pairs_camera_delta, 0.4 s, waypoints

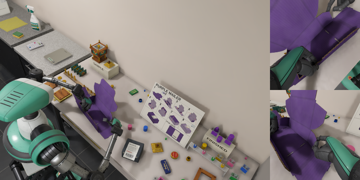R -187 263 1685, -55 38 74, 45 -62 64, 0, tips 33 78 94, 28 110 121, 5 40 64, -10 38 59, -22 37 55. L -383 154 1741, -36 79 50, -78 3 -62, 0, tips 15 -40 123, 19 -53 123, 4 -53 124, -12 -49 120, -27 -53 110. Base. Camera 2267, 5 -70 -71

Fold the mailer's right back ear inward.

R: position x=-57 y=-20 z=-1 rotation rx=-1.2 ry=+7.1 rz=+5.3 thumb thumb_x=+0 thumb_y=+0 thumb_z=+0 index index_x=+2 index_y=-1 index_z=+0 middle middle_x=+0 middle_y=+0 middle_z=+1 ring ring_x=+0 ring_y=+0 ring_z=+0 little little_x=+0 little_y=+0 little_z=+1 | L: position x=-3 y=+4 z=+4 rotation rx=-0.3 ry=-0.5 rz=+0.4 thumb thumb_x=+2 thumb_y=-28 thumb_z=-14 index index_x=+1 index_y=+14 index_z=-6 middle middle_x=+1 middle_y=+7 middle_z=-3 ring ring_x=+0 ring_y=+2 ring_z=-1 little little_x=+0 little_y=+0 little_z=+0 | base forward=+0 left=+0 turn_left=+0.0
